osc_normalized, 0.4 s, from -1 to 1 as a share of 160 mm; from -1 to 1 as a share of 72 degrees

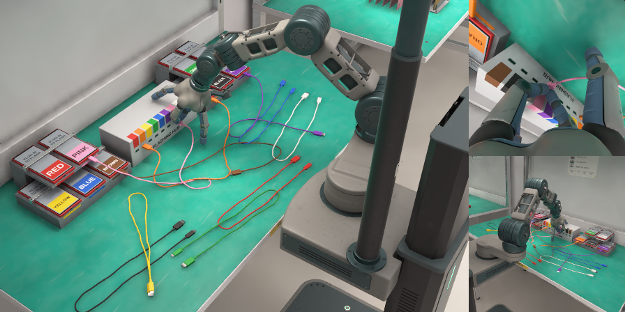R 643 -42 69, 46 5 -89, -3 100 4, 0, tips 0 -7 156, 98 0 156, 0 9 157, -97 0 156. Base. Camera -368 1107 1201, 44 -62 -64, -82 -58 0

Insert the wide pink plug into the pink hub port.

[0.002, 0.001, 0.005, 0.000, 0.000, 0.000, 1.00, 0.000, -0.048, 0.048, 0.044, 0.000, -0.025, 0.000, 0.052, 0.076, -0.048, 0.000, -0.024, 0.000, 0.000, 0.000]
